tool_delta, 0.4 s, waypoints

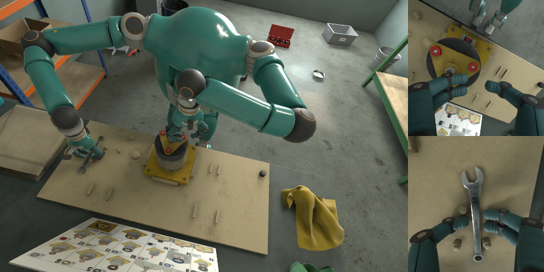R -356 754 405, -1 100 0, -98 -1 22, 22, tips 0 -20 130, 12 19 131, -12 19 131. L 9 577 400, 0 100 0, 98 0 21, 27, tips 0 23 130, 12 -21 131, -12 -22 130. Base. Camera 766, 10 81 58, 99 -12 0

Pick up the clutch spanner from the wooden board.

R500500500500500500501t500499500i500500500m500500500 L471590524499500449502t500500499i500498500m500499500 B500500500
